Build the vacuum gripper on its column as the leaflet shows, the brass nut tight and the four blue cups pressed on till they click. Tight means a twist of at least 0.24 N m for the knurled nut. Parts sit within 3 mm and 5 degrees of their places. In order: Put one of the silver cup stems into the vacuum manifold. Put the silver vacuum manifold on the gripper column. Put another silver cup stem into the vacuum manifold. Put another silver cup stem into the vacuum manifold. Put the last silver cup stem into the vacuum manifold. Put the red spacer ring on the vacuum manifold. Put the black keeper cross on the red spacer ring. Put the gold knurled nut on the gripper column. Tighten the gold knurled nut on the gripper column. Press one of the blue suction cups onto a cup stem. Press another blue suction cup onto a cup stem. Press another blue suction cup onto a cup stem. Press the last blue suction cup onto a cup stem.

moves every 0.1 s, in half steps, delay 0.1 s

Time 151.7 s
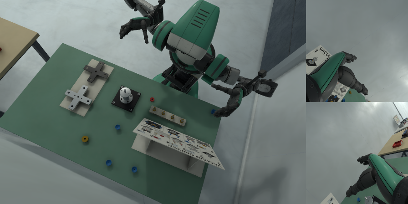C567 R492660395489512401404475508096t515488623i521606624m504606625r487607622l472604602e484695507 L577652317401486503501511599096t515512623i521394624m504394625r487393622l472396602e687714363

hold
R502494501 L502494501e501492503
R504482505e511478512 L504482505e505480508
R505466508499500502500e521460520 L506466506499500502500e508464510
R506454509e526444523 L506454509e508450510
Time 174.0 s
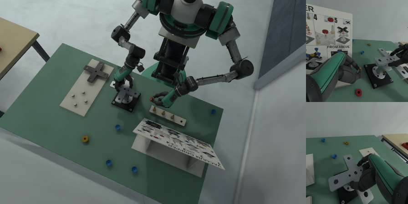C567 R479717355513593467407499463034t515513624i515579625m507545563r490543556l478541551e467716448 L520720344431567528538500592001t516464624i516442626m506455565r490458558l478459552e643697382

R502508501
R499508502 L500500500
R499508502
R502508501
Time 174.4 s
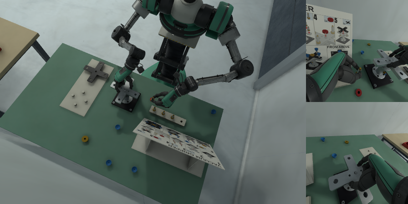C567 R479719355513593467407499463034t516513625i515579625m507545563r490543556l478541551e467717449 L520720344431567528538500592001t516464624i516442626m506455565r490458558l478459552e643697382

R502508501
R502508501
R500508500
R500508500t501515498
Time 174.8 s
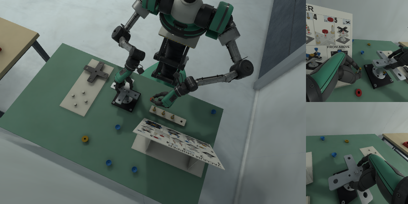C567 R479721355513593467407499463034t516513625i514579625m507545563r490543556l478541551e468718450 L520720344431567528538500592001t516464624i516442626m506455565r490458558l478459552e643697382

R502508501
R502510501
R500510500
R500496500
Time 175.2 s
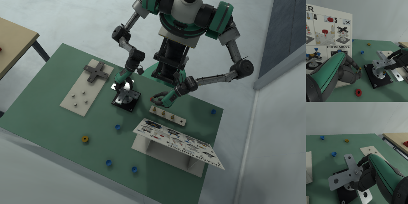C567 R479723355513593466407499463033t515513624i515579625m507545563r490543556l478541551e468718451 L520720344431567528538500592001t516464624i516442626m506455565r490458558l478459552e643697382

hold
hold
hold
hold
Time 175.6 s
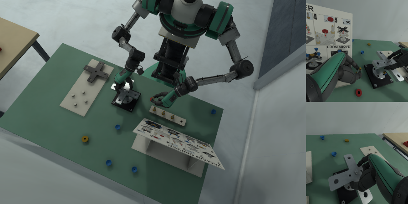C567 R479723355513593467407500463033t515513624i515579625m507545563r490543556l478541551e468718450 L520720344431567528538500592001t516464624i516442626m506455565r490458558l478459552e643697382

hold
R500496500502500501500
R501494498505500503500
R503494499507500507500
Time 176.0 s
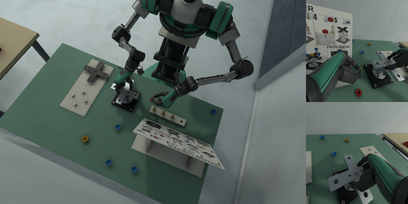C567 R479723355512594468407499463034t515513624i515579625m507545563r490543556l478541551e468718450 L520720344431567528538500592001t516464624i516442626m506455565r490458558l478459552e643697382

R503494499507498507500
R500498500507498504500 Lt500493498i501508497
R500500500505500503500
R502502501
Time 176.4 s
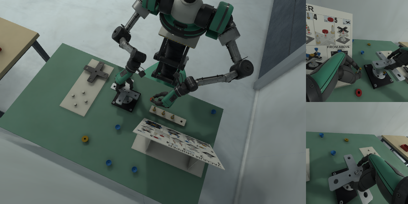C567 R479723355508596473407498462034t515513624i515579625m507545563r490543556l478541551e468716448 L520720344431567528538500592001t515465624i516442625m506455565r490458558l478459552e643697382

R502504501502500501500
R500504500
hold
hold
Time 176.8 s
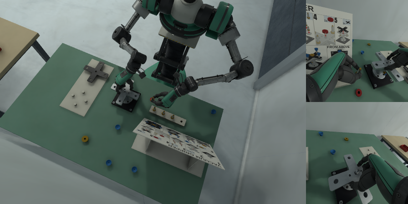C567 R479724355508596474407498462034t515513624i515579625m507545563r490543556l478541551e469716448 L520720344431567528538500592001t515465624i516442625m506455565r490458558l478459552e643697382

R502500501t501511499i501489499
R502502501t500504500i500496500
Rt500499500i500501500
Rt500498500i500501500
Rt500498500i500501500
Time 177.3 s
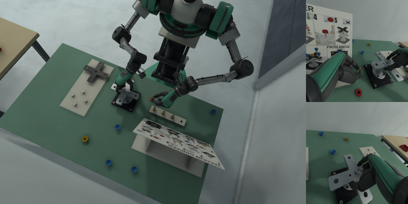C567 R480724355508596474407497462037t515511624i514582625m507545563r490543556l478541551e469717448 L520720344431567528538500592001t515465624i516442625m506455565r490458558l478459552e643697382

Rt500498500i500502500
Rt500495500i500506500m500500502r500499501l500499501
Rt501494500i501508500m500499506r500499502l500499504
Ri501505500r500498506l500499503
Rt500498500m500500506r500499504l501499506
R499490502498496499500m499500506r500499507
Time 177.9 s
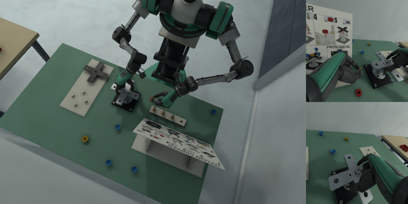C567 R480724355508596474407497462046t515505624i515589625m507544568r490541560l478540555e469717448 L520720344431567528538500592001t515465624i516442625m506455565r490458558l478459552e643697382

R498476503496492495500l501499504
R496462502491486492500r500499503
R495454504489482488500m500500501r500500501
R490456508488476485500r500500501 L495492508500496500500
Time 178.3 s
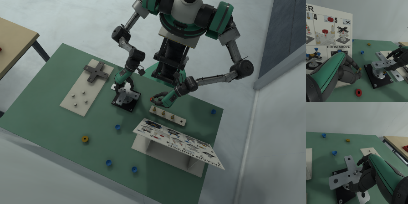C567 R479719355514595471410499456046t515505624i515589625m506544574r490540565l479539559e467716450 L520720344431567528538500592001t515465624i516442625m506455565r490458558l478459552e643697382

R484464511486472484500 L486482519500490500500
R472476515485470483500 L476470535500484500500
R460488522483470482500e468512563 L467462545500478500500
R448498531483470482500 L456454555500472500500t502492498
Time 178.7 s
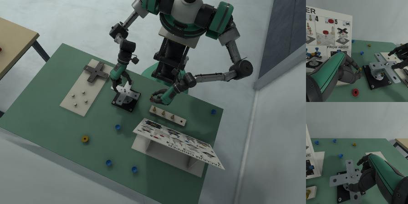C567 R476712357531589466421504439046t515505624i515589625m506544574r490540566l479539559e461718459 L516716349429567523530500595001t515465624i516442625m506455565r490458558l478459552e640698381

R433508539483470482500 L445450558500466500500
R424516542483470482500 L431456554500462500500
R421524543483472482500 L416466547500460500500e372498482
R424528542485472483500 L405480535501462498500e357492491
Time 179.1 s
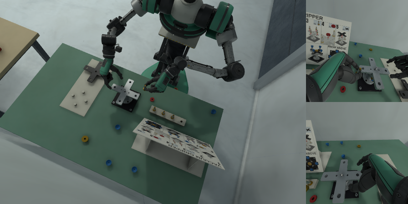C567 R463714365549580465437504423046t515505624i515589625m506544574r490540566l479539559e456721475 L504707359425566505506500600001t516465625i516442625m506455565r490458558l478459552e620700377

R429526538485470483500 L394492523499464497500e349490507
R437522533485472483500 L390502518498466499500e349490523
R447520528488478485500 L389508515500466500500e355484536
R459516524490482489500 L405514512500468500500
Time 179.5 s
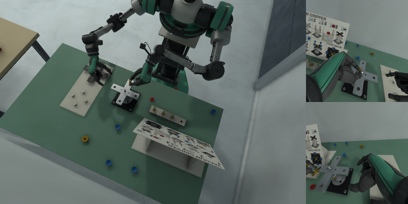C567 R449719373564569468453502412046t515505624i515589625m506544574r490540566l479539559e456722482 L482705363427566486481500598001t516465625i516442625m506455565r490458558l478459552e590697381

R468512518491486492500 L431516509498470499500e404480541
R481506512494490494500 L455520505498476499500e432474533
L467524503500480500500e449472525
L479518503500488500500e468480518
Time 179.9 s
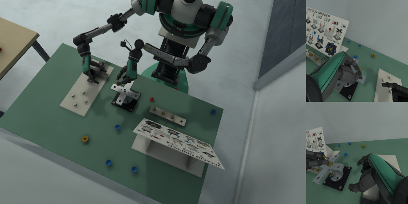C567 R443721376571564470462500408046t515505624i515589625m506544574r490540566l479539559e456722481 L469709363431567471462500592001t516465625i516442625m506455565r490458558l478459552e574692388

L492510502e486492508
hold
hold
R500500500
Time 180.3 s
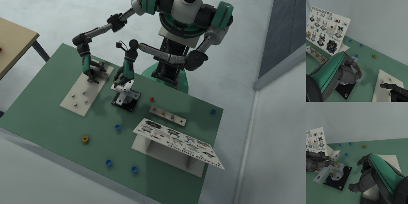C567 R443721376571564471462500408046t515505624i515589625m506544574r490540566l479539559e456722481 L467711364432567469458500591001t516465625i516442625m506455565r490458558l478459552e572691389

hold
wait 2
L497500501
L492502497e493490503
L490502496e492484502
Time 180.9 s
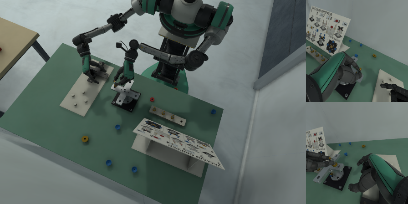C567 R443721376571564471462500408046t515505624i515589625m506544574r490540566l479539559e456722481 L466711364432567469459500591001t516465625i516442625m506455565r490458558l478459552e571691389

L492502495e494484501
L495506497e496488500
L498508499e498488499
L500508500e499490497
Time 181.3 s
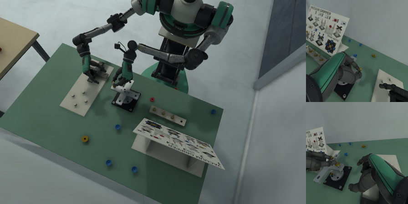C567 R443721376571564471462500408046t515505624i515589625m506544574r490540566l479539559e456722481 L465713363432567469459500591001t516465625i516442625m506455565r490458558l478459552e571688389

L500508500e501490498
L500512500e500496500
L500510500
R500500500 L500500500t499492497i501507498
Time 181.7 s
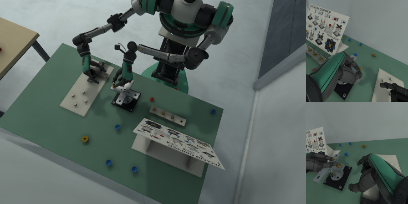C567 R443721376571564471462500408046t515505624i515589625m506544574r490540566l479539559e456722481 L465714363432566469459500591001t517465625i516443625m506455565r490458558l478459552e571687389

hold
hold
hold
hold
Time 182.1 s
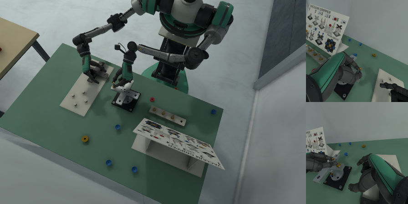C567 R443721376571564471462500408046t515505624i515589625m506544574r490540566l479539559e456722481 L465714363432567469459500591001t516465624i516442625m506455565r490458558l478459552e571686389

hold
L500500500
L502500501
hold
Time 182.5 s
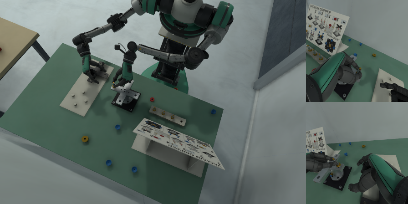C567 R443721376571564471462500408046t515505624i515589625m506544574r490540566l479539559e456722481 L465714363432567469459500591001t516465624i516442625m506455565r490458558l478459552e571687389

L503504499
L503508499
L500512500
L500512500
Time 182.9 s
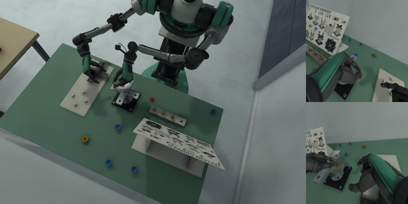C567 R443721376571564471462500408046t515505624i515589625m506544574r490540566l479539559e456722481 L465715363432567469459500591001t516465624i516442625m506455565r490458558l478459552e571687389

L498510499
hold
hold
hold
